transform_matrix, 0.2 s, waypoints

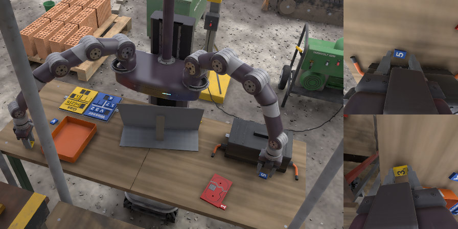R 475 -523 34, 0 0 -100, -95 -32 0, 37. L 272 602 45, 0 0 -100, -8 -100 1, 50. Base. Camera 1286 403 1270, -70 -18 -69, -30 95 5
right matrix: 0.316 -0.949 0.002 0.475 -0.949 -0.316 -0.001 -0.523 0.002 -0.002 -1.000 0.034; gripper: 0.037
left matrix: 0.997 -0.075 -0.003 0.272 -0.075 -0.997 -0.005 0.602 -0.002 0.005 -1.000 0.045; gripper: 0.050
base: 0.000 0.000 0.000

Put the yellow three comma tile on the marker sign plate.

right matrix: 0.299 -0.954 -0.003 0.447 -0.954 -0.299 0.006 -0.520 -0.006 0.001 -1.000 0.050; gripper: 0.026
left matrix: 0.997 -0.077 -0.001 0.272 -0.077 -0.997 -0.006 0.603 -0.001 0.006 -1.000 0.045
